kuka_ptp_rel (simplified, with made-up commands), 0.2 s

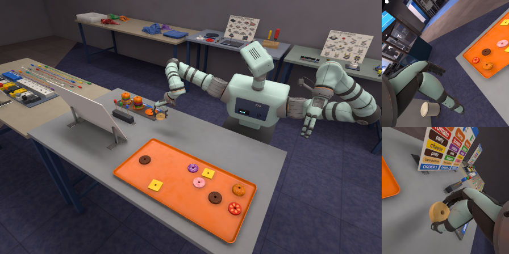R joints 124 115 -102 133 -154 128 -112, 405 -451 100, 1 0 -100, 24 -97 0, 51, tips 13 7 104, 18 71 106, 3 71 105. L joints 123 84 -54 106 140 -128 98, 483 242 331, 0 0 -100, -100 0 0, 81, tips 13 10 103, 18 -89 104, 3 -90 105. Torso joints 138. Base. Camera 1229 124 782, -72 -33 -61, -45 89 4

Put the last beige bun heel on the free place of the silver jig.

R: PTP_REL {A1 -2.65, A2 7.28, A3 1.97, A4 -0.88, A5 -2.35, A6 0.89, A7 -3.82}
R: GRIP(36.8)
